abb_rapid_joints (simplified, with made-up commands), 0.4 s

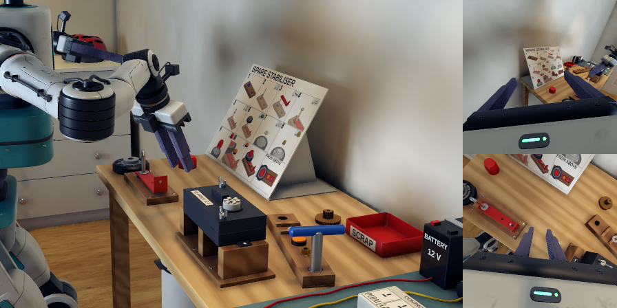R joints 70 66 -72 137 -111 73 37, 408 -177 118, 37 26 -89, 56 -83 -1, 34. L joints -39 34 71 122 -55 71 -38, 335 410 270, 80 -58 -17, -53 -81 24, 128. Torso joints 319. Base. Camera 122 -1586 560, 26 92 -28, 96 -27 2
T_ROB_R: MoveAbsJ [70.5,65.9,-72.2,136.7,-111.1,73.4,37.1], v10, fine, tool0;
T_ROB_R: g_MoveTo 33.9;
T_ROB_L: MoveAbsJ [-39.5,34.2,71.3,122.0,-54.7,71.2,-38.2], v10, fine, tool0;
T_ROB_L: g_MoveTo 128.0;
Set_torso [318.7];
Set_base [0.0,0.0,0.0];

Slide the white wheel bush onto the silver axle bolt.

T_ROB_R: MoveAbsJ [66.0,76.2,-72.0,130.8,-108.6,66.1,25.9], v300, fine, tool0;
T_ROB_L: MoveAbsJ [-39.5,34.2,71.3,122.0,-54.7,71.1,-38.1], v10, fine, tool0;
Set_base [0.1,0.1,0.0];
